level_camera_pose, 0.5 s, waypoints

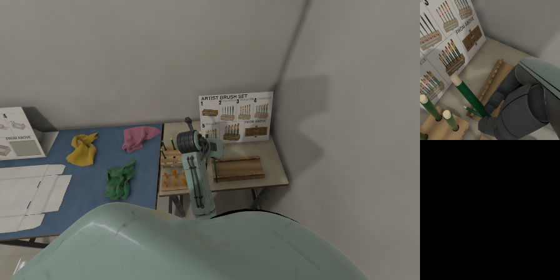R -14 698 439, -28 91 32, 96 23 18, 0, tips 19 43 149, 22 69 150, 8 54 76, -14 52 68. Base. Head 40 54. Camera 1677, 0 81 58, 100 0 0
R496675360472591532596523518000t500500500i500500500m500500500r500500500 B500500500 E500500

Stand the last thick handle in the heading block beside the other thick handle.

R487667362479575562598514517000t502510497i501490497r500499500 E499500
